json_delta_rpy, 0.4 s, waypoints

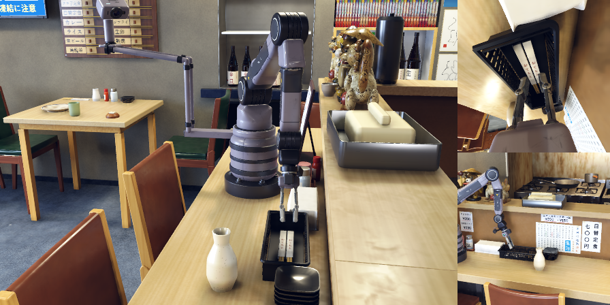R 369 139 816, 36 5 -93, -2 100 5, 19. Camera 1449 176 1319, -94 -17 -29, -18 98 -1

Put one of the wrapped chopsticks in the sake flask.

{"arm": {"position": {"x": 0.9, "y": 4.2, "z": -47.9}}}
